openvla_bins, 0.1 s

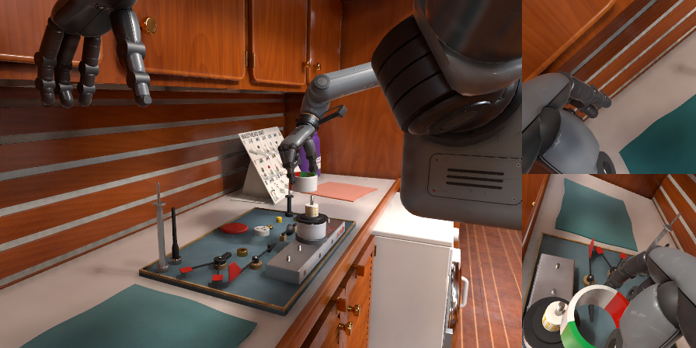R 103 6 956, 12 99 5, -79 12 -60, 46, tips 16 4 124, 27 86 125, 6 45 63, -14 42 56. L -182 -93 436, 0 98 20, 87 10 -49, 96, tips 17 13 122, 29 -106 123, 6 -107 125, -18 -107 121. Base. Camera 390, -1 -98 -20

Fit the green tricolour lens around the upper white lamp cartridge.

132 137 120 128 123 128 81 128 128 128 128 128 128 128 128 128 128 128 128 128 128 128 128 128 128 255 128 128 128 128 128 128 128 128 128 128 128 128 128 128 128
